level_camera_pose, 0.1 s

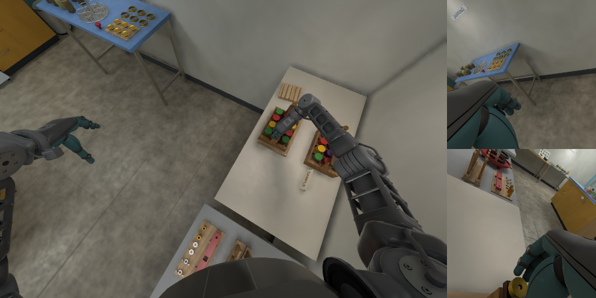R 311 768 359, -3 100 1, -83 -2 -56, 30, tips 15 24 125, 24 69 126, 6 69 125, -10 40 66. L -411 432 178, 0 100 0, 18 0 -98, 96, tips 15 12 123, 21 -106 124, 4 -106 125, -13 -107 122. Base. Camera 1722, 0 94 34, 100 0 0
R578692340497600501417498444030t500500500i500500500m500500500r500500500 L397608294500600500518500402096t500500500i500500500m500500500r500500500 B500500500

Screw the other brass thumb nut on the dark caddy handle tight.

R578692340498600501450500414030
